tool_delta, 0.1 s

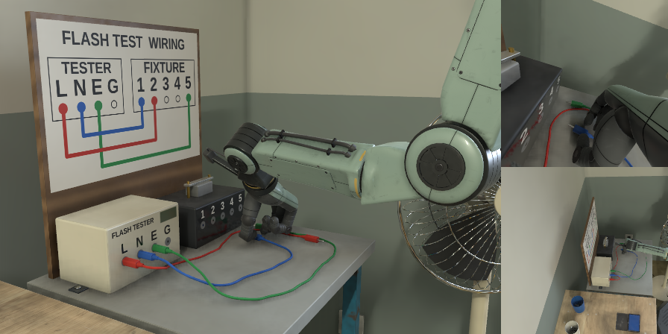R 15 349 985, -22 96 20, 67 0 75, 8, tips 22 37 129, 24 76 131, 8 52 90, -14 48 80. Base. Camera 1234, 0 20 98, 100 0 0

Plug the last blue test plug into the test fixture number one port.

R497499507500500500501t500499500i500500500m500500500r500500500 B500500500
